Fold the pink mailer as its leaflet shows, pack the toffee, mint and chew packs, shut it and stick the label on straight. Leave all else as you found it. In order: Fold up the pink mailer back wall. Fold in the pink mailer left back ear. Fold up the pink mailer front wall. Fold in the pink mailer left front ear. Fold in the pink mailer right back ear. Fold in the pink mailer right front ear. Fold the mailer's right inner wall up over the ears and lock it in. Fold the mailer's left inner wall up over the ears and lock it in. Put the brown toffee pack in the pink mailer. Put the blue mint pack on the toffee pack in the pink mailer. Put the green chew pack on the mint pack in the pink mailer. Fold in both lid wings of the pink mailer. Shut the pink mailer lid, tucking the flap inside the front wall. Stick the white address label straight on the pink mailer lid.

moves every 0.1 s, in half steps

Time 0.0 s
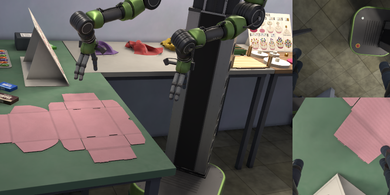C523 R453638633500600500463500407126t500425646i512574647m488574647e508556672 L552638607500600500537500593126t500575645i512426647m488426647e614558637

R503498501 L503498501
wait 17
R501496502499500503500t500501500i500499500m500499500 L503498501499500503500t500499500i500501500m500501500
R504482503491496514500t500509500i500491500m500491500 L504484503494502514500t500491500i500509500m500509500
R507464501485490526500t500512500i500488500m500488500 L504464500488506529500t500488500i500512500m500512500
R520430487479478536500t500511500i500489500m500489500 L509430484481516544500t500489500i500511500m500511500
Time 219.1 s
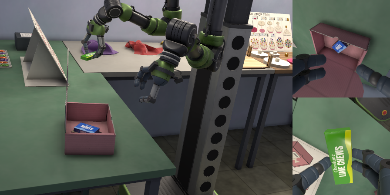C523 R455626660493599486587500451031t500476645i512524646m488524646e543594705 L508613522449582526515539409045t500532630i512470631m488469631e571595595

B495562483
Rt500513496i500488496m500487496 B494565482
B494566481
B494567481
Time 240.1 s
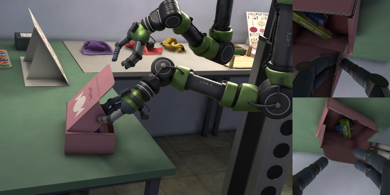C523 R490597562457582462572505431043t500469645i512529647m488529646e586594622 L481630512424564513499519402000t500506645i512493647m488490646e607594502

R472420384566408483500
R454446372566406483500
R442474370564406484500
R436498371565406486500
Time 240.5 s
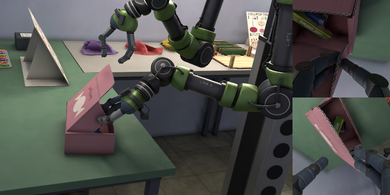C523 R483590541483597480597514481043t500469645i512529647m488529646e561593599 L481630512424564513499519402000t500506645i512492647m488490646e607594502

R440522387555420489500
R450544415539444493500
R464554445520468496500
R477550469
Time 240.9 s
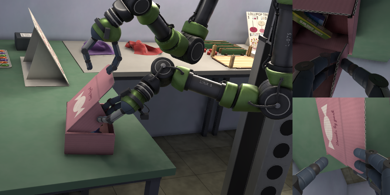C523 R474596527491600499598509515043t500469645i512529647m488529646e549586585 L481630511424564513499519402000t500506645i512492647m488490646e607594502

R487536484
R494522494
R497510499500500500500
hold
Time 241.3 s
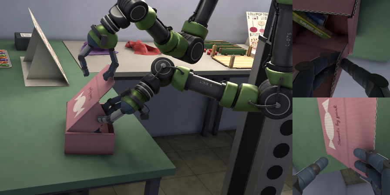C523 R473600526491600499598509516043t500469645i512529647m488529646e548586584 L481630512424564513499519402000t500506645i512492647m488490646e607594502

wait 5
Lt500488495i500517491m500510496
hold
hold
R510502506
R516506509500498500500
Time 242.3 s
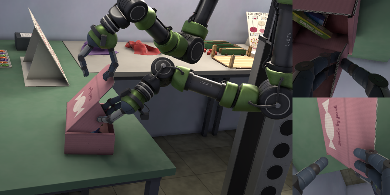C523 R473600526491600499598509516043t500469645i512529647m488529646e549586585 L481630511424564513499519402000t500506645i512492647m488490646e607594502

R519510510
R515508508
R509506504
hold
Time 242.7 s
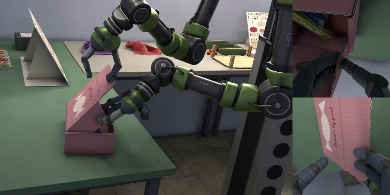C523 R475602527492600499598509517043t500469645i512529647m488529646e551587586 L481630512424564513499519402000t500506645i512492647m488490646e607594502

hold
hold
R504500503 Lt500494497i500509496m500505498
R505502502 Lt500501500i500501500m500501500
R508502502 Lt500502500i500499500m500499500
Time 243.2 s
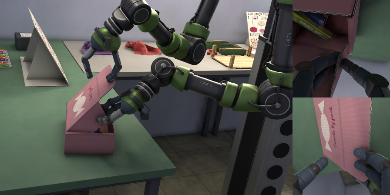C523 R476602527492600499598508517043t500469645i512529647m488529646e551587587 L481630512424564513499519402000t500507645i512492647m488490646e607594502

R508502502 L503498501t500503500i500497500m500497500
R505502502m500501501 L509492500t500503500i500496500m500496500
R505502502 L520482499t500510500i500492499m500492500
R505502502 L537468496t500517500i500485499m500484500
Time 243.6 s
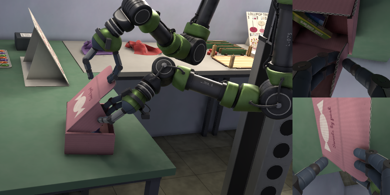C523 R476603527492600499598508517043t500469645i512529647m488529647e551588587 L482630511424564513499519402008t500512645i512487647m488485646e608594502

R508502502 L552458490t500522500i500480500m500478500
R505502502 L568464475503506501500t500525500i500477500m500476500
L576476459505514502500i500482500m500484500
L564500454511530503500m500493500
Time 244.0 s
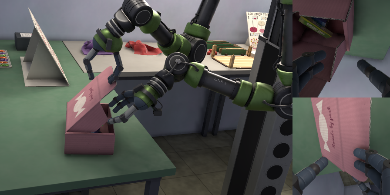C523 R477603528492600499598508517043t500469645i512529647m488529647e552588587 L490624509425564515497520402054t500536646i512466647m488463647e619592500

Rm500502500 L544516459515544508500
L526528463519552510500t500501500
L513532482520558512500
L505532502521560514500
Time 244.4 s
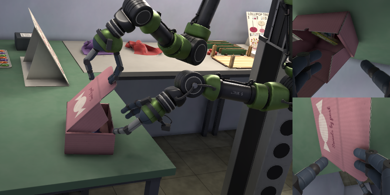C523 R477603527492600499598508517043t500469645i512529647m488529647e552588587 L498628503431559543469530410066t500542646i512459646m488459647e626590510

L499528519522562515500
L496522531521560514500
Rm500501499 L495514537516550514500
L497508536512536510500
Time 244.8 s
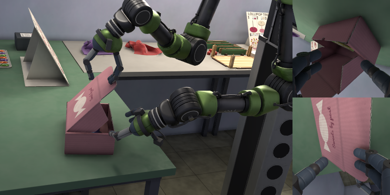C523 R477603528492600499598508517043t500469645i512529647m488530647e552588587 L497633506445549568442536427066t500542646i512459646m488459647e617592514

L499504528507522505500
Rm500501500 L501502518
hold
Rm500501501
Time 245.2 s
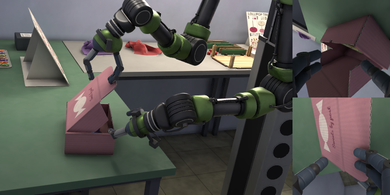C523 R477603527492600499598508517043t500469645i512529647m488530646e552588587 L497634511452544576432537436066t500542646i512459646m488459647e615593513

hold
hold
L497508524
L491518546
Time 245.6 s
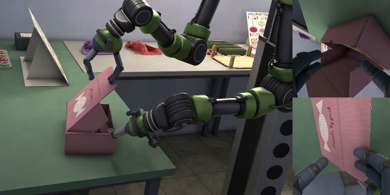C523 R477603527492600499598508517043t500469645i512529647m488530647e552588587 L497634511453544576432537437066t500542646i512459646m488459647e615593513

L487520557
L483516550
L482514530
L481514515
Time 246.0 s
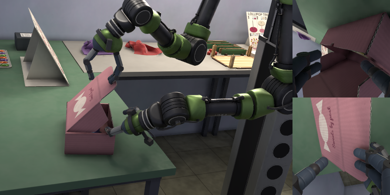C523 R477603527492600499598508517043t500469645i512529647m488530647e552588587 L494637520453544576432537437066t500542646i512459646m488459647e615593510

L486520503
L494522501
R505500502
R507504501 Lt500504500
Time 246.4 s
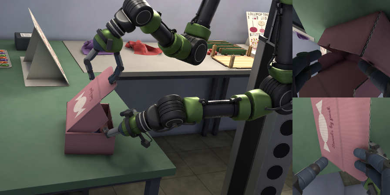C523 R478603528492600499598509517043t500469645i512529647m488529647e552588587 L492639519452543576432535436061t500537645i512459646m488459647e613593509

R514510501498500505500 L504516503t500506500
R522516504498500508500m500501500 Lt500507500
R531524506498500513500 Lt500509501
R533530507497500515500 Lt500511501
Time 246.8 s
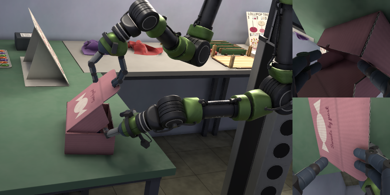C523 R481606528487599498598513517043t500469645i512529647m488529646e556590590 L492639519451544576432535436060t500537645i512459646m488459647e613593509

R532536505497500520500 Lt500512501
R528538505497500520500 Lt500512501
R518530504497500515500 L504512503t500513501
Ri500501500 Lt500513500
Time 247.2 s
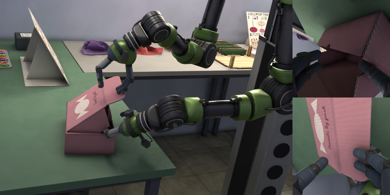C523 R485611529477597496596523517042t500469645i512528646m488528646e563593597 L492639520451544576431535436063t500539646i512459646m488459647e613593509

Ri500502500 Lt500513500
Ri500503500m500503501 Lt500513500
hold
Ri500504501 Lt500513499
R502508504m500504501 Lt500514499
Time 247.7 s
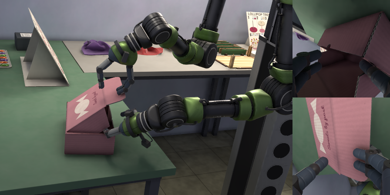C523 R485611529476597495596524516042t500469645i512528646m488528646e564593598 L492639520451544576431535436064t500540646i512459646m488459647e613593509

R509516509501498502500
R515526515502498504500i500504501 Lt500515500
R512534518500498509500i500505501
R508540519499498514500m500505502 Lt500516500
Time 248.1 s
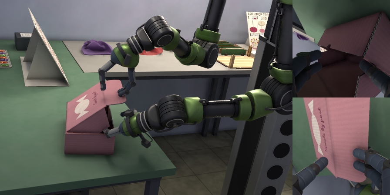C523 R487614530474596495595526517042t500469645i512528646m488528646e567594601 L492639520451544576431535436064t500540645i512459646m488459647e613593509

R501544515496498522500i500506501m500506502
R494546510495500528500
R487546505494500535500i500504501m500506501 Lt500515499
R480540501494500535500 Lt500516499
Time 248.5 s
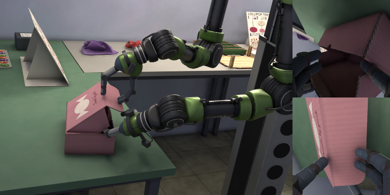C523 R487620532461592492590540516045t500469645i512532647m488530647e572595608 L492639520451544576431535436065t500541646i512459646m488459647e613593509

R478534496495500530500
R472528495499498514500i500500501
R467524493503498496500t500503500i500498500m500498500
R462522493505500479500t500506499i500494499m500494499
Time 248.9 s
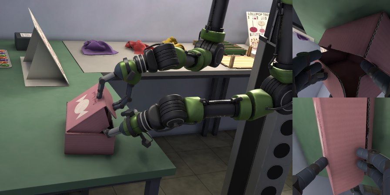C523 R483624532451587491585550516047t500469645i512533647m488533647e574595609 L492639520451544576431535436066t500542645i512459646m488459647e613593509

R458520493506500465500
R457518491509500457500m500493499
R457518491509500454500m500494499
R462516493508500460500 Lt500513499
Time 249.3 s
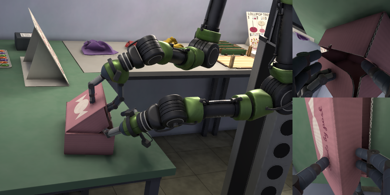C523 R477627531470595495594530518043t500472645i512532647m488531647e565594601 L492639520451544576431535436067t500543645i512459646m488459647e613593509

R475512495505500472500i500495499
R493506499500500496500
R516498505496500522500t500501500i500496499m500495499
R533490507492500540500t500500501i500497499
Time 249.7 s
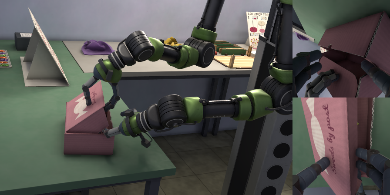C523 R476627530476597495595524518042t500472645i512531647m488531647e563593598 L492639520451544576431535436066t500543645i512459646m488459647e614593509

R543484509491500548500t500501500m500497499 Lt500513500
R546478509492500540500i500499500
R543476509495500528500t500505499i500499500
R532480505t500507499i500498500 Lt500512500
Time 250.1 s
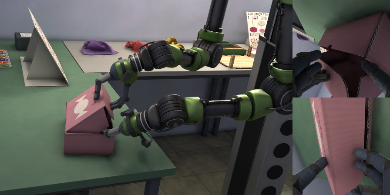C523 R483624532454589491587546516044t500469645i512530646m488529646e573595608 L492639520451544576431534436067t500543645i512459646m488459647e613593509

R520488503t500506499i500497500m500496500
Rt500506499
Rt500505499m500498500
R500502500t500503499i500499500m500501500 Lt500512500
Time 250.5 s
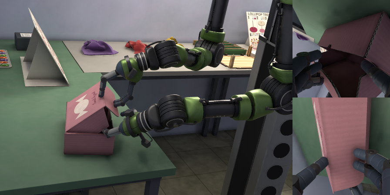C523 R485622532452587491586549516041t500470645i512528646m488527646e574595610 L492639520451544576431534436066t500543646i512459646m488459647e613593509

Ri500501500
Rt500502500i500502500m500502500 L502512499
Rt500502500 L504504500
L507496501
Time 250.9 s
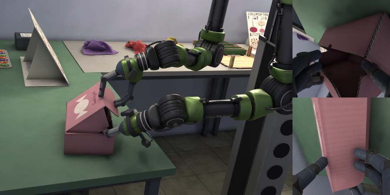C523 R485622532452587491586549516043t500469646i512529646m488528646e574595610 L492639520452544576431535436068t500544646i512459646m488459647e614593509

L515490499503500496500t500510499
L521486493
L521488480t500504499
Rt500503499m500499500 L514492472t500501500
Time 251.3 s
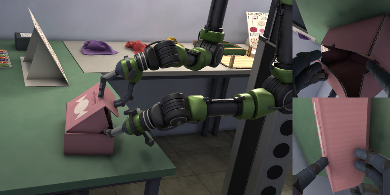C523 R485622532452587491586549516043t500469645i512530646m488529646e574595610 L495637518452544576432536436075t500551645i512459646m488459647e616593510

Ri500499500 L502498474t500498500
L491506487t500496500
Rt500503500 L488516495t500495500
R498500501t500504500i500498500m500498500 L494522501t500495500
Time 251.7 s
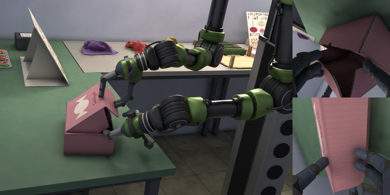C523 R485622532452588491586548516042t500470645i512530646m488528646e574595610 L494637515452543576432536436068t500544645i512459646m488459647e614593511

R492506498500500504500 L499522503t500497500
R482514496498502505500
R475520495499502498500t500501500i500499500m500499500
R470522495502502487500i500501500 L506516506
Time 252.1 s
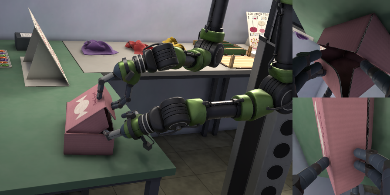C523 R482624531452587491586549515040t500472645i512529646m488529646e574595609 L493638515450543575432534436065t500541645i512459646m488459647e613593510

R473522496503500485500t500499500m500499500 Lt500502501
R478522498503500485500m500499500
R490524498502500495500m500500501
R500526500499500503500 Lt500503501
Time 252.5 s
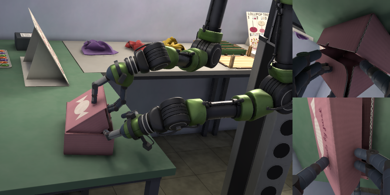C523 R480627531458591493589542516042t500471645i512530646m488529646e570595606 L493638515450543575431534435064t500540645i512459646m488459647e613593510

R508532502499500514500
R514534504496500522500m500499500 Lt500504501
R516538505496500522500
R516534505495500521500 Lt500504501
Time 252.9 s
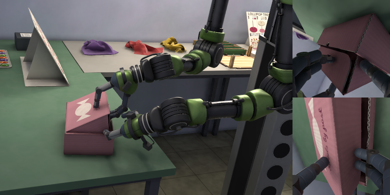C523 R482633531449585491584552515043t500470645i512531646m488530647e573595609 L493638515450543575431534435065t500541646i512459646m488459647e613593510

R511526503
Lt500504501
Rt500504499i500498500m500497499 Lt500505501
Rt500505499m500496499
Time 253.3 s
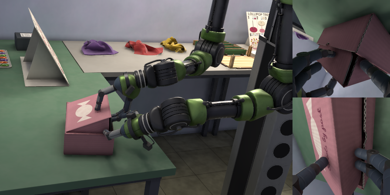C523 R483635531445583490582556514043t500470645i512531646m488530646e575595611 L493638515450543575431534435065t500541646i512459646m488459647e614593511

Ri500497500m500495499 Lt500505500
Rt500505499
R505504502502500495500 Lt500506500
R513504502503500485500
R518506504505500472500
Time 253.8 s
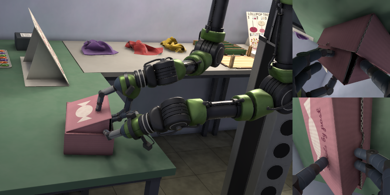C523 R484635532449586491584552515043t500469645i512530646m488529646e575595611 L493638515450543575431534435065t500541646i512459646m488459647e614593511

R517508502507500462500t500505500i500499500m500497500
R514512501507500458500t500504500
R510516502506500460500t500499500i500501500m500503500 Lt500507500
R509520500505500468500t500499500m500503500
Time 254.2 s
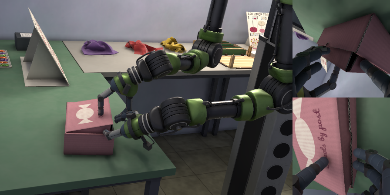C523 R487638532469595495594531516043t500469646i512529646m488527646e572595607 L493638515450543575432534435065t500541645i512459646m488459647e614593511

R507522501504500473500
R505524502505500479500
R503524501502500483500t500502500
R501522502502500487500t500503500
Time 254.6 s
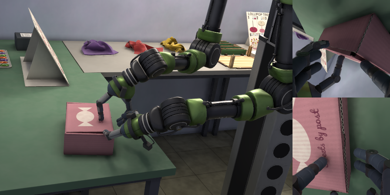C523 R488641532480598497597520516045t500467646i512529646m488529646e569594604 L493638515450543575431534436065t500541645i512459646m488459647e614593511

R501518502 Lt500507500
R501514502t500504499
R501512502 Lt500508501
hold
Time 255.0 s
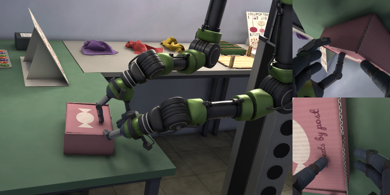C523 R488643532482598497597518517044t500468645i512529646m488529646e569594604 L493638515450543575431534436065t500542645i512459646m488459647e614593511

Rt500504500
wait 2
R500494500t500506500i500495500m500496500
R501478502t500505500 L504514507
R500456500t500505500m500496500 L504502507t500508500
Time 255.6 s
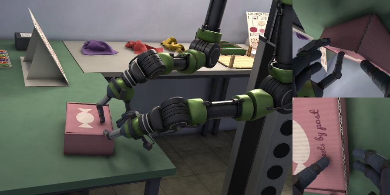C523 R488642532482598497597518517037t500472645i512526646m488527646e569594604 L493638515450543575431534435065t500542646i512459646m488459647e614593511

R498434505497502499500 L505488504
R495420528489514497500t500509498i500494499m500494499 L504468500
R492416561476532493500t500503499i500498500m500499500 L504450491502502495500
R490432605460558485500t500508498i500494499m500494499 L514442484498504483500t500497500
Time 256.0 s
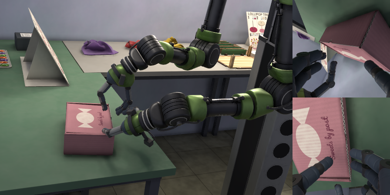C523 R487630536484598493598517509027t500478644i512522646m488522646e569595605 L494634515452544576432536436073t500549646i512459646m488459647e614593511

R491452636450580479500t500497501i500502501m500502501 L526442477494506467500t500494500
R491472657444596476500 L535444472490510448500t500494500
R490482664444604476500 L538444469488510439500
R490488664445606477500i500502500 L535450468488510440500
